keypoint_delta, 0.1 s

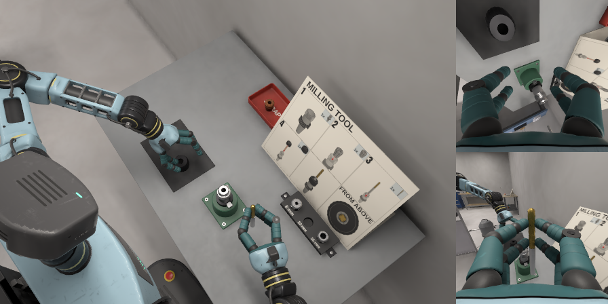R 27 886 285, -30 0 96, 96 0 30, 7, tips 19 -12 131, 19 11 131, -19 11 131, -19 -11 131. L -160 1057 518, 53 83 -18, 80 -41 45, 66, tips 18 41 131, 19 -41 131, -19 -41 131, -19 41 131. Base. Camera 1189, -3 89 45, 100 4 0

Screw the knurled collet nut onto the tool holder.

R466504553506501502494501498t500507497i500488495m499488495r500513494 L485507513472526544509489474t500500500i500500500m500499500r500500500 B500500500
